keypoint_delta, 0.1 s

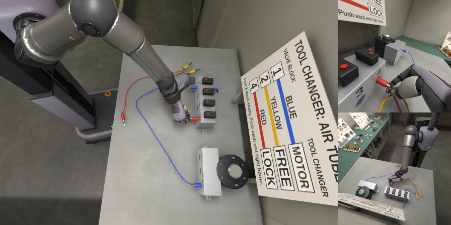R 118 657 223, 55 83 -1, -2 0 -100, 0, tips 12 32 105, 14 45 106, 6 37 53, -8 36 47. Base. Camera 705, 5 93 35, 100 -5 0

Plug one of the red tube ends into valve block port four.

R498499500500500501500500501t502508496i502491496m500500504r500500503 B500500500
